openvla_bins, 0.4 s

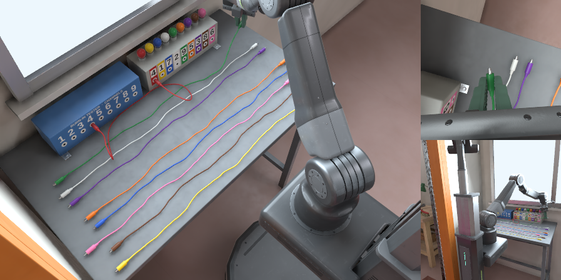R 106 -407 1382, 7 40 92, 92 32 -21, 10. Base. Camera 1847, 0 -54 -84

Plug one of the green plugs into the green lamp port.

94 135 88 128 97 80 0 128 128 128
